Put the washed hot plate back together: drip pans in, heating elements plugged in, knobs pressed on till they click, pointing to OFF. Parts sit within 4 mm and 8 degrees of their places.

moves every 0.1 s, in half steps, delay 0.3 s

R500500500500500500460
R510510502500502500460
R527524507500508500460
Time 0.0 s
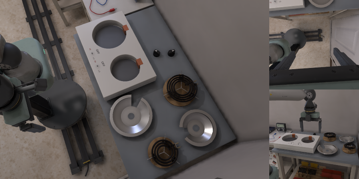C571 R428642282500600500539500408110e367588349

R550544515500514500477
R568562518500518500500
R580572521500520500500
R584576522500522500500
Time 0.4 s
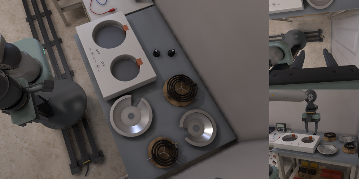C571 R432646283500600500535500406047e369588349

R584576522500524500500
R585576520498524499500
R584576522499524497500
R584576522501524498500
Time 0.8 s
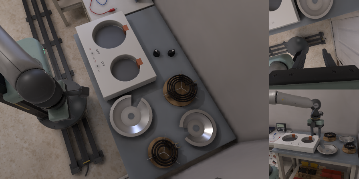C571 R449662288499600500520500402047e384590350

R587576521500522500500
R587578521498522499500
R584576522499524497500
R584576522501524498500e578554511
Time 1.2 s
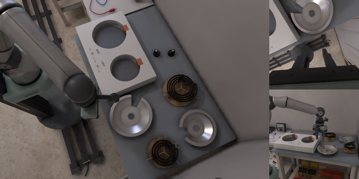C571 R468679292499600500502500400047e402597352

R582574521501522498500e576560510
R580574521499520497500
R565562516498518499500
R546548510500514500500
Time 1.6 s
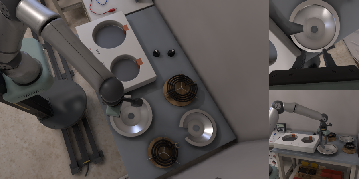C571 R487696297499600500484500401047e420608353

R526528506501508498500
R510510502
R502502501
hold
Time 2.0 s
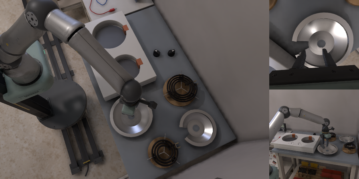C571 R499709300499600500472500404047e433620354

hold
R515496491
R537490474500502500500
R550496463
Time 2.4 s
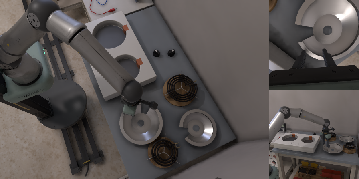C571 R500710300500600500472500404047e434621354

R551506461500502500500
R535510473
R515506489
hold
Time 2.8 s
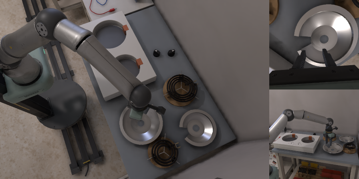C571 R508709294500600500471500404047e438626349

hold
hold
R501510498
R501522498
R500536500
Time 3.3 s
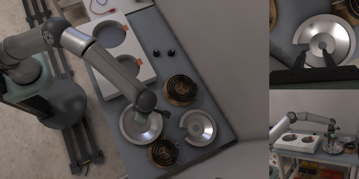C571 R511710292500600500470500405047e441631345

R500544500
R500540500
R500530500
R500520500
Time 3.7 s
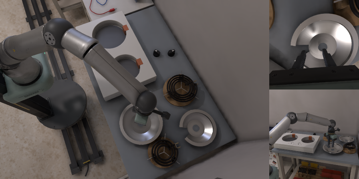C571 R511714292500600500470500405047e442633345

R500514500
hold
hold
R500502500500500500460
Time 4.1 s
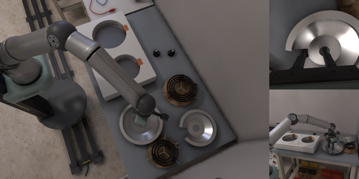C571 R511721292500600500470500405047e444635345

R500502500500500500460
R500504500500500500464
hold
hold
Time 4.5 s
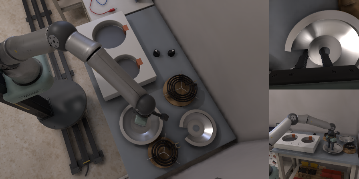C571 R511722292500600500470500405034e444635345

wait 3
R500492500
R500476500500502500500
R500446500500508500500e492484508
R498422504500514500500e488476512
R492414529500518500500
R482422558500520500500
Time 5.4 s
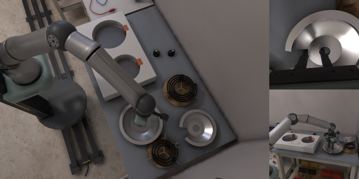C571 R511719292500600500470500405035e443634345

R473446586499522502500
R468472603499522502500
R466486612500522500500
R466490613500522500500
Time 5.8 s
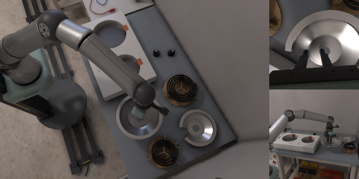C571 R510702298501600500457501410035e438626351

R466492612499522502500e452468573
R466494613499522502500e452474569
R466494613500522500500e448474563
R464494611500522500500e446478556
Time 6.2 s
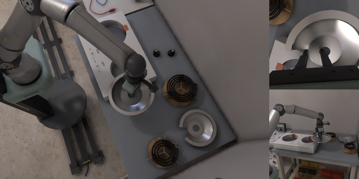C571 R502698322501600500442500418035e428615367

R466494613501522503500e448482552
R466494613502522501500e449484548
R466498612500522500500
R466502612500522500500
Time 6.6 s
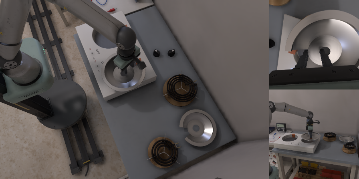C571 R495697347501600499429500429035e416609382

R466506612499522502500
R464508611500522500500
R466512607500520500500
R469516600502520501500e468510545
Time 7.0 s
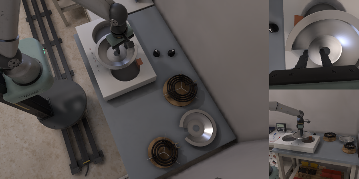C571 R488697372501600500418500443035e405606392

R477524575502516501500
R485526546500510500500
R494516519500506500500
hold
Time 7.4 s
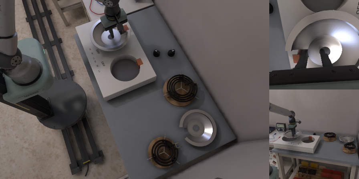C571 R481699395501600500410501457035e396607401

hold
hold
R500512500
R498526499499498502500
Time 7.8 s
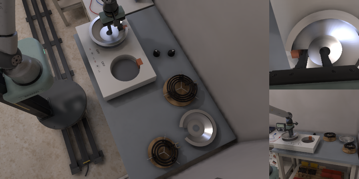C571 R479703401501600500408501462035e395608405

R497532501
R498530499
R500524500
R500516500
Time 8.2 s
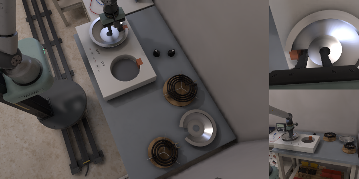C571 R478706401500600499408500461035e396609406

R500508500
R500504500
R500502500
hold
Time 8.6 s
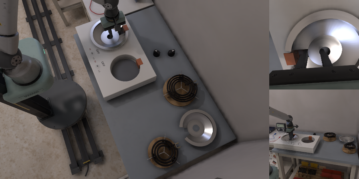C571 R478711401500600499408500461035e398611407

hold
R500502500500500500511
hold
hold
hold
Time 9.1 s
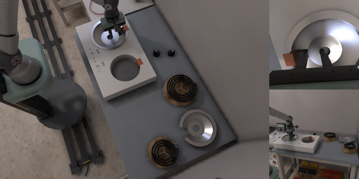C571 R478712401500600500408500461035e398611407

R500494500
R500482500
R500466500
R500452500
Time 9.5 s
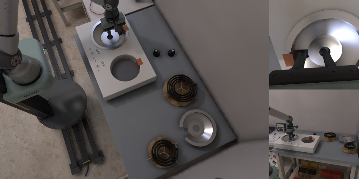C571 R478712401500600500408500461046e398611407

R500450500
R500454500
R500468500
hold
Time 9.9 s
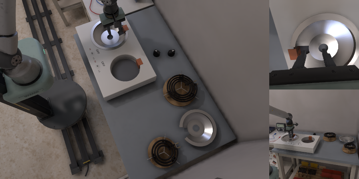C571 R478704401500600500408500461046e396609405

hold
hold
R500500500
hold
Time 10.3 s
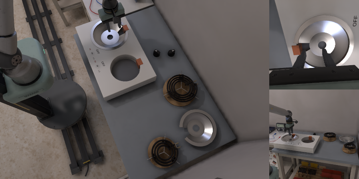C571 R478698401500600500408500461046e394607403

B500494500
B500483500
B500470500
B500459500
B500451500
B499444500
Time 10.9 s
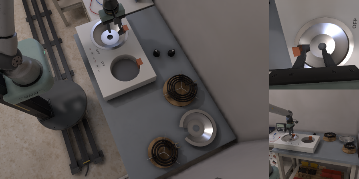C571 R479699399500600499408500461046e395607400

B499439500
B500436500
B500436500
B500438501
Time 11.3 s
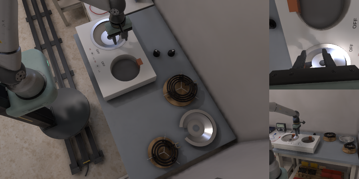C571 R487699380500600499408500461046e403607381

B500443501
B499450500
B499458500
B500468500
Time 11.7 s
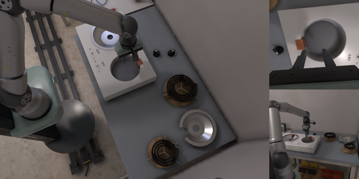C571 R499698354500600500408500461046e414607355

B500480500
B500492500
hold
hold
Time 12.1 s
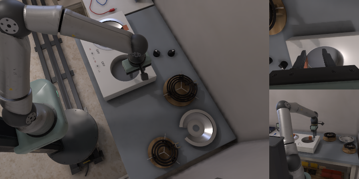C571 R506699336500600500408500461046e421607338

hold
hold
R515500485500500500493
R536502465500502500500
